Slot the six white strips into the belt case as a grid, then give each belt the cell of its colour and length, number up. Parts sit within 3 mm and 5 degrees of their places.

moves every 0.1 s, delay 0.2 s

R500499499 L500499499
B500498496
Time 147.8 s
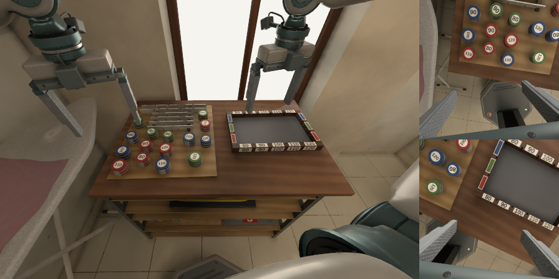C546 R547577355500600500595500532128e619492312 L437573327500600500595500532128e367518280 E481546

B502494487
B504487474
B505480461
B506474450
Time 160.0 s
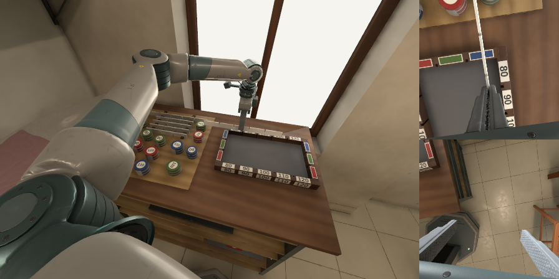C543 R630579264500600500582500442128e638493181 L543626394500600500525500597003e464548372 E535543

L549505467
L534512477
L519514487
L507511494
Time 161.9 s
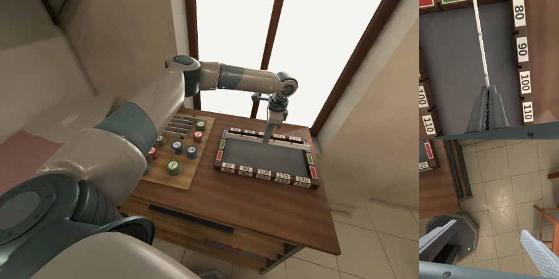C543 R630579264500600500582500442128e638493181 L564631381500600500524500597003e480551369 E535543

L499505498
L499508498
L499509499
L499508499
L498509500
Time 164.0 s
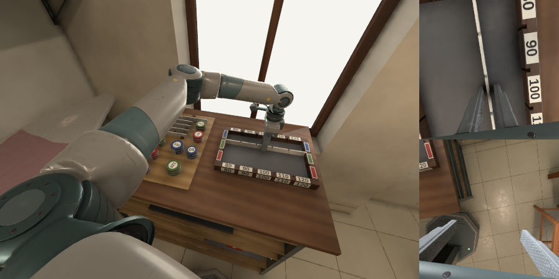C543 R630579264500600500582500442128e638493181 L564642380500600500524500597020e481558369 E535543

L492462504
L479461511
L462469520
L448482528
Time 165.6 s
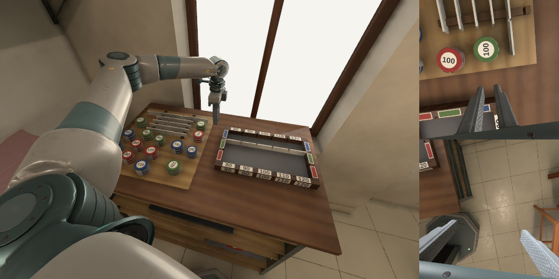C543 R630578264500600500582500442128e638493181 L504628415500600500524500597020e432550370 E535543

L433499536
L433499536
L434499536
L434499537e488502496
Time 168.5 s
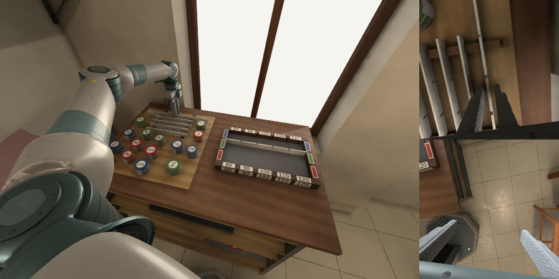C543 R630578264500600500582500442128e638493181 L454641443500600500524500597020e418558366 E535543

hold
hold
L500499499500500500480
hold
hold
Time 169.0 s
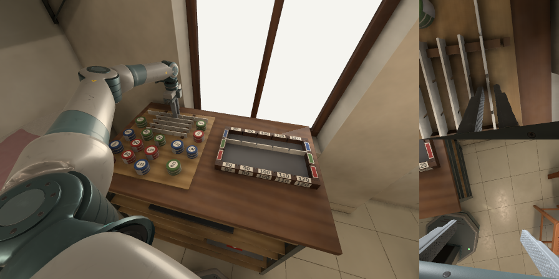C543 R630578264500600500582500442128e638493181 L454641442500600500524500597020e418558366 E535543

hold
L500490499
L500476499
L502464497
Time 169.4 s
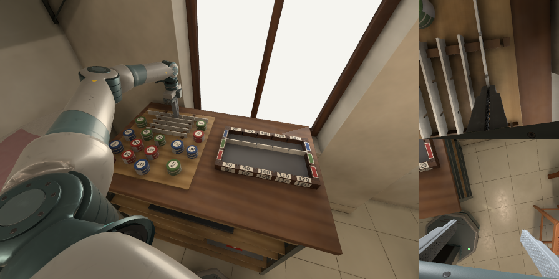C543 R630578264500600500582500442128e638493181 L454641442500600500524500597003e418558366 E535543

L505460495
L515465487
L531473476
L545481466
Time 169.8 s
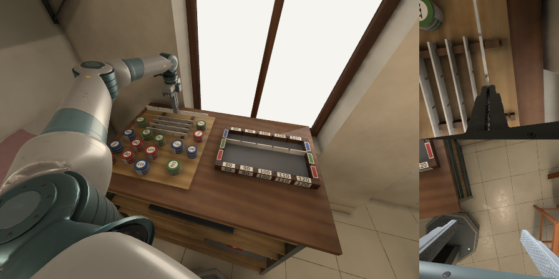C543 R630578264500600500582500442128e638493181 L455630442500600500524500597003e417553366 E535543

L554489458
L559493455e505493501
L560497453e511494504
L561498453e517493506
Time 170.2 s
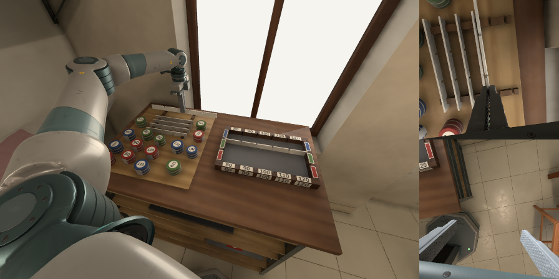C543 R630578264500600500582500442128e638493181 L470626430499600501524500597003e415551365 E535543

L561499453
L561499453
L561499453
L561499452
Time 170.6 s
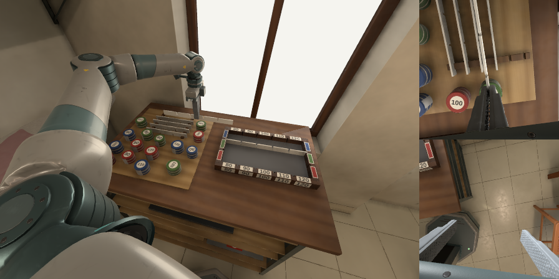C543 R630578264500600500582500442128e638493181 L490626416499600500524500597003e420549367 E535543

L561499452
L561499453
L561499453e545495509
L561499454
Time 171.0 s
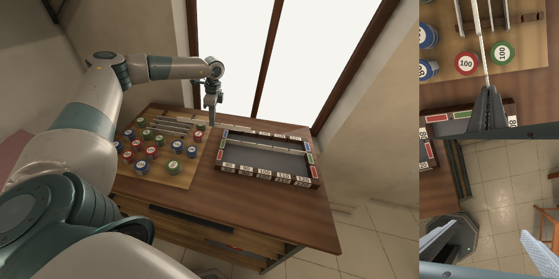C543 R630578264500600500582500442128e638493181 L509626401500600500524500597003e430549370 E535543

L560499453
L560499453
L560499453
L561499453
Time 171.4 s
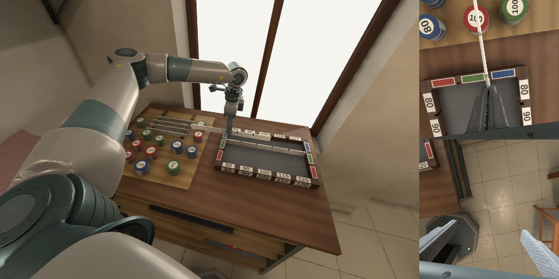C543 R630578264500600500582500442128e638493181 L528626387500600500524500597003e445547372 E535543

L561499453
L559501455e559500496
L556503457e559499493
L545509465e550504493
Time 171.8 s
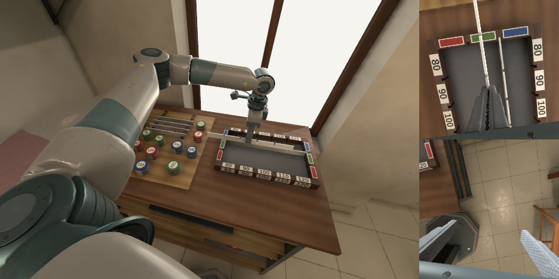C543 R630578264500600500582500442128e638493181 L548626372500600500524500597003e463547372 E535543

L530516476
L515517487
L505513494
hold
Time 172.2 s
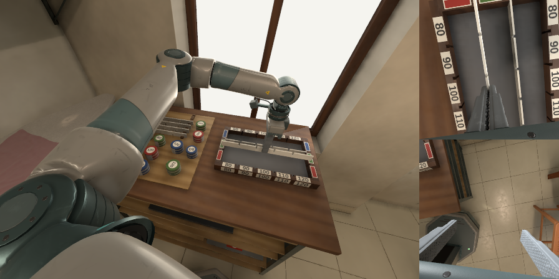C543 R630578264500600500582500442128e637493181 L559630363499600500524500597003e476549370 E535543

hold
hold
hold
L499499500
hold
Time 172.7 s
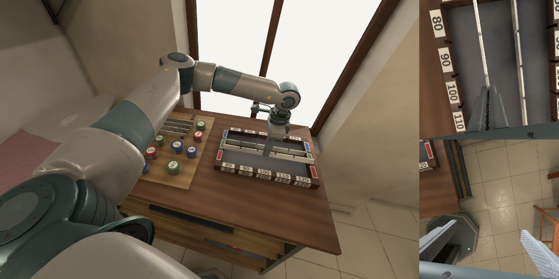C543 R630578264500600500582500442128e638493181 L560632362500600500524500597003e476550370 E535543

L498499501
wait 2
L498501501
L498502501
L498503501
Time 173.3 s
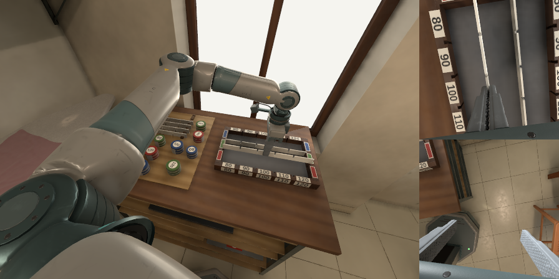C543 R630578264500600500582500442128e638493181 L560632363500600500524500597003e476550370 E535543

L498503501
L498504500
L499505500
L499508499
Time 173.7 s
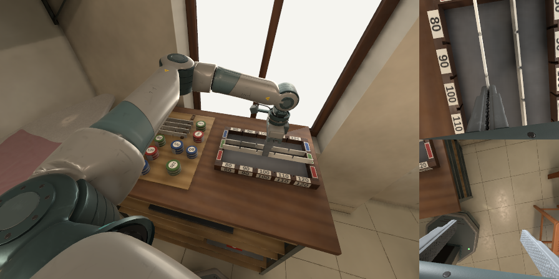C543 R630578264500600500582500442128e638493181 L560634363500600500524500597003e476551370 E535543

L499510499
L499513500
L499516500
L499516500
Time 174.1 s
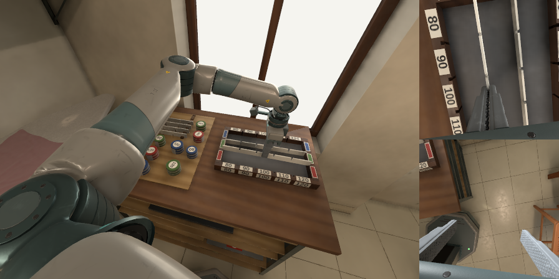C543 R630578264500600500582500442128e638493181 L560636363499600500524500597003e477552370 E535543

L499514500
hold
hold
hold
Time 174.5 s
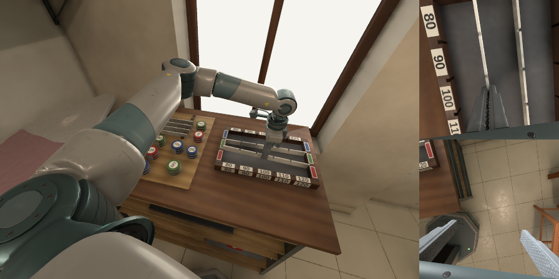C543 R630578265500600500582500442128e638493182 L560638364500600500524499597003e477554371 E535543

L498512500
hold
hold
L499504499
L500499499
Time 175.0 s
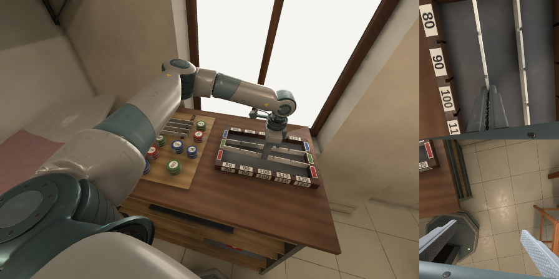C543 R630578265500600500582500442128e638493183 L560639364500600500524500597003e477554371 E535543

L500498499
hold
L500500499
L499503499
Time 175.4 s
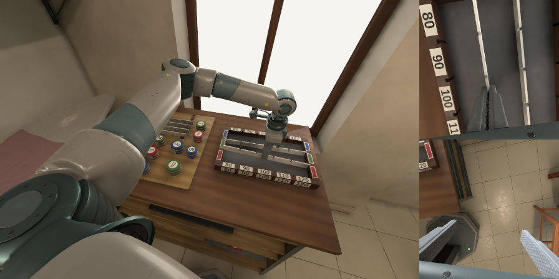C543 R630578265500600500582500442128e638493181 L560639363500600500524500597003e477554370 E535543

L499506499
L499510500
L499511500
L499510500
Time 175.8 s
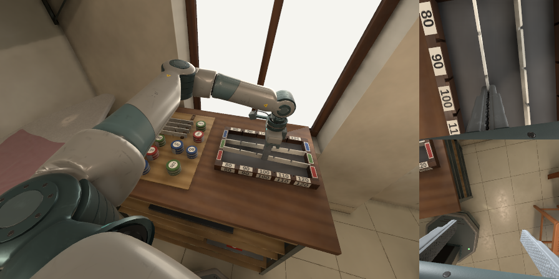C543 R630578264500600500582500442128e638493181 L560640363501600500524500597003e477555370 E535543

L499507500
hold
hold
hold
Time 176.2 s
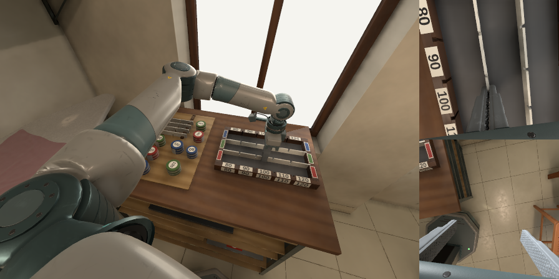C543 R630578265500600500582500442128e638493182 L561642363501600500524500597003e477556370 E535543

L498504500500500501517
hold
hold
hold
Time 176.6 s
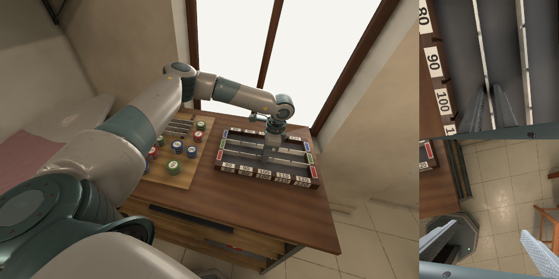C543 R630578264500600500582500442128e638493182 L560643363500600500524500597020e477557370 E535543

L499495499
L499478499
L497461500
L485454505
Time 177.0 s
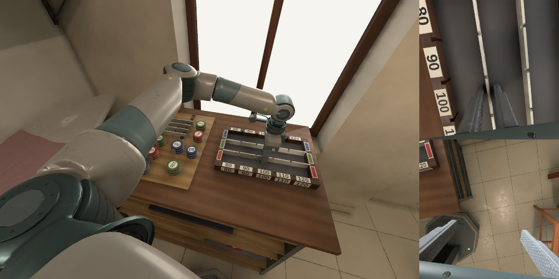C543 R630578264500600500582500442128e638493181 L560642363500600500524500597020e477556370 E535543

L470460511e471475504
L452475517
L440487523
L432494525500500500500
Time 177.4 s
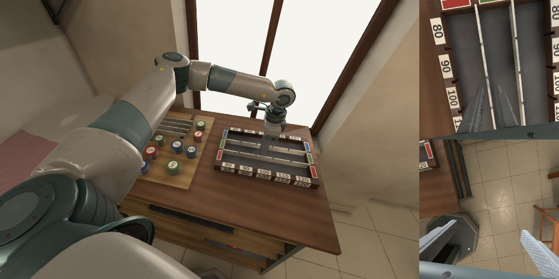C543 R630578264500600500582500442128e637493181 L553629366500600500524500597020e469547371 E535543

L430498526
L429499526
L429499526e435502495
L429499526e435499491
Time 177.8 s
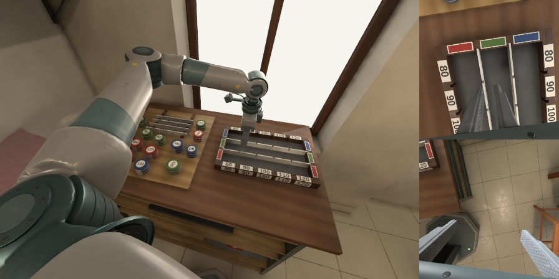C543 R630577264500600500582500442128e637493181 L532627374501600500524500597020e448547372 E535543

L429500526
L429501526
L429499526
L429499526
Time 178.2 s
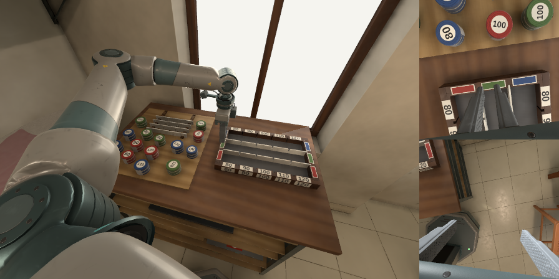C543 R630577264500600500582500442128e638493181 L510627383501600500524500597020e426547369 E535543

L429499526e446503479
L430499526
L430499526
L430499526
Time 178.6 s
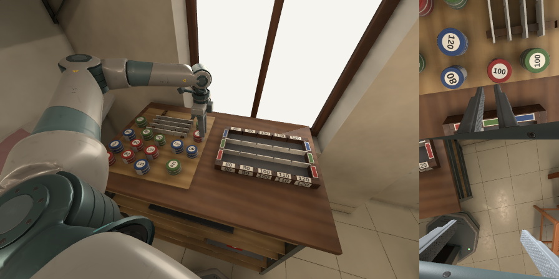C543 R630578265500600500582500442128e638493181 L488628391501600500524500597020e408550362 E535543

L429499526
L429499526
L431500526
L439504522
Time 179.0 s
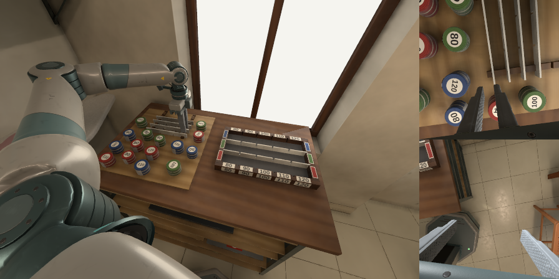C543 R630578265500600500582500442128e638493181 L466628400501600500524500597020e394552354 E535543

L451508518
L469508511
L484504506
hold
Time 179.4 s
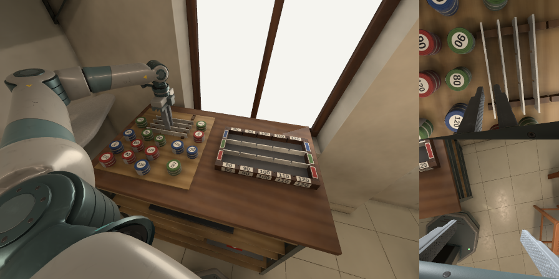C543 R630578265500600500582500442128e638493182 L449630407500600500524500597020e387554349 E535543

hold
hold
hold
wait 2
L501499498
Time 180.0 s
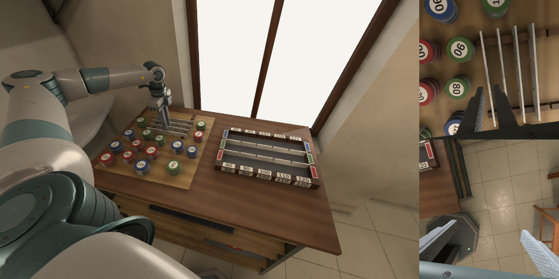C543 R630578265500600500582500442128e638493182 L447631407500600500524500597020e386554349 E535543

L502499497
hold
hold
L500498499
hold
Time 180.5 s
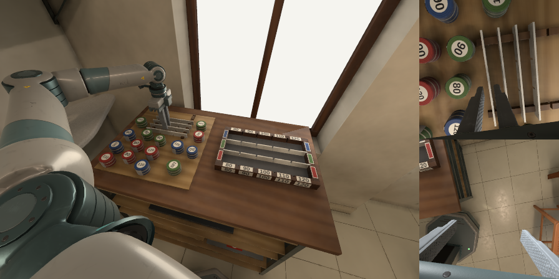C543 R630578265500600500582500442128e638493182 L448631407500600500524500597020e386554349 E535543

hold
L495506500
L491513501e499501499
L491521501e500502499
L494525501e501503502
L498524500e503504503
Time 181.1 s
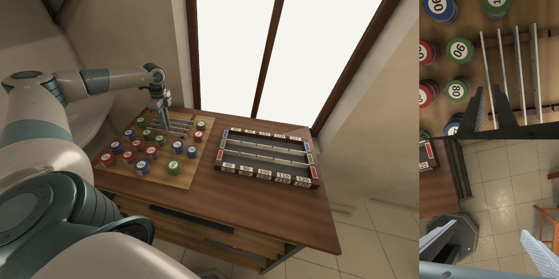C543 R630579265500600500582500442128e638493182 L446635408500600500524500597020e386555348 E535543

L499520499e503504503
L500512499e503503502
Le502501502
hold
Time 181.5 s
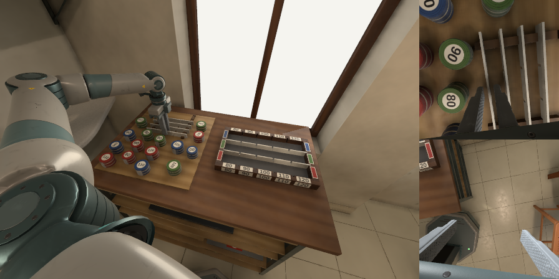C543 R630578265500600500582500442128e638493182 L445642408500600500524500597020e386556349 E535543

hold
hold
L500499499500500500480
hold
hold
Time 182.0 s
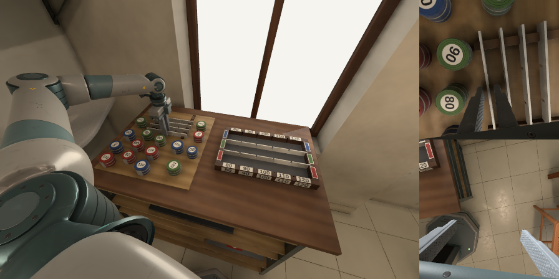C543 R630578265500600500582500442128e638493182 L445642408500600500524500597020e387556349 E535543

hold
L500496498
L500483498
L501469498
L504461498500503500500
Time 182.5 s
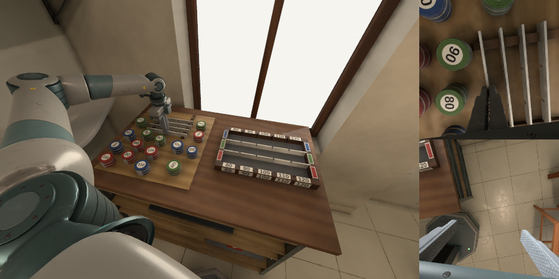C543 R630578265500600500582500442128e638493182 L445642408500600500524500597003e386555349 E535543

L511461496500506500500
L529469491500511500500
L548477485500515500500
L563486481500519500500e533491524
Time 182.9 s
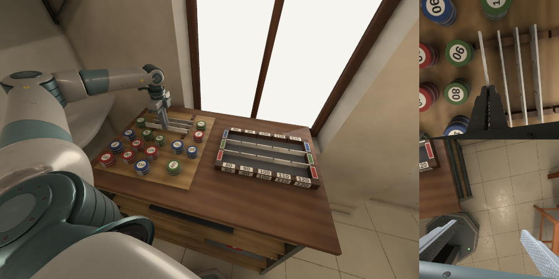C543 R630578265500600500582500442128e638493182 L447631407500600500528500596003e386553349 E535543

L570492478500521500500e539491527
L574496477500523500500e544490528
L574498476500523500500
L575498476500523500500
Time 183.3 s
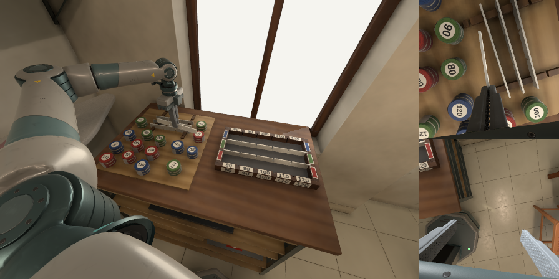C543 R630578265500600500582500442128e638493182 L466627402500600500547500589003e397551356 E535543

L575499476500522499500
L575499476500522499500
L575499476500523499500
L575499477500523499500e565496521
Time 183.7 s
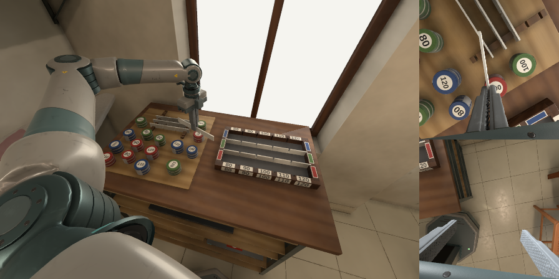C543 R630578265500600500582500442128e638493181 L490626395500600500567500574003e413548364 E535543

L575499477500523500500e566496518
L575499477500522500500e569496515
L574499477500522499500e571499512
L574499477500522499500e572500508
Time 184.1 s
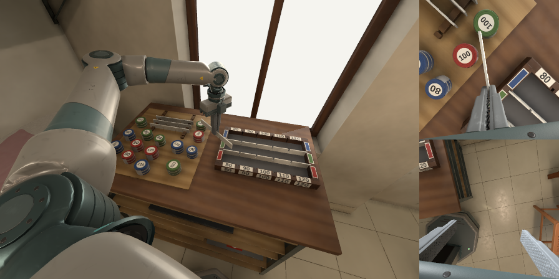C543 R630578264500600500582500442128e638493181 L513626388500600500584500555003e434548370 E535543

L574499477500523499500e571500504
L575499476501523499500
L575498477501523499500
L575498477501522499500
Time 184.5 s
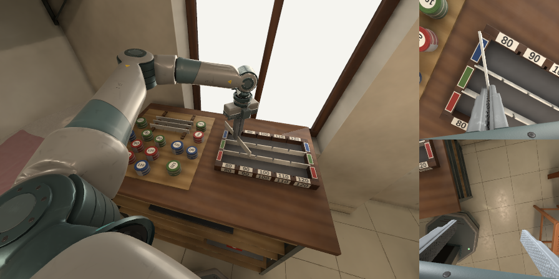C543 R630579264500600500582500442128e638493181 L537627380500600500594500533003e456547372 E535543

L574499477500522499500
L574500477500522499500
L573500477500522499500
L571502478501522499500
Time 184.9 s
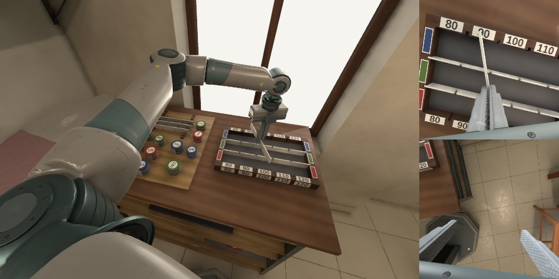C543 R630578264500600500582500442128e638493181 L561626373500600500600500509003e479548369 E535543

L565505480501521499500
L548512485501517499500
L529518491501513499500
L512516496501508499500
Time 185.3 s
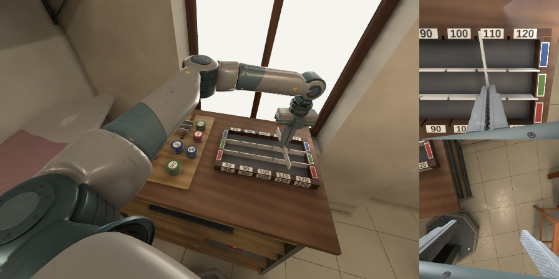C543 R630578264500600500582500442128e637493181 L583627366500600500599500485003e500551362 E535543

hold
hold
L499500499
hold
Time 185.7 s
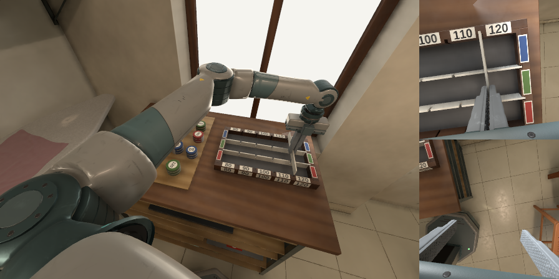C543 R630578264500600500582500442128e637493181 L588632365500600501597500476003e503554360 E535543

hold
hold
hold
L497499501
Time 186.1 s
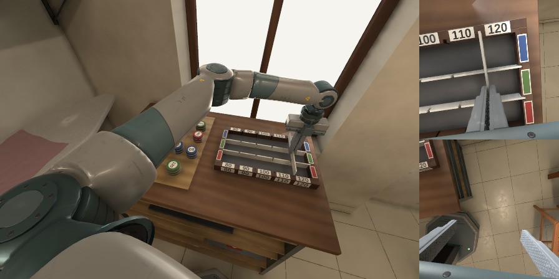C543 R630578264500600500582500442128e637493181 L588632365500600501597500476003e503554360 E535543

hold
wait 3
L499501500
L499503500
L499505500
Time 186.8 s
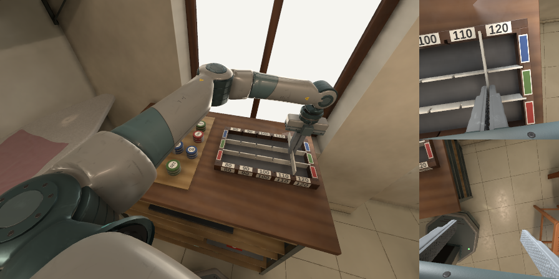C543 R630578264500600500582500442128e637493181 L588632365500600501597500476003e503554361 E535543

L499507500
L499508500
L499510500
L499513499
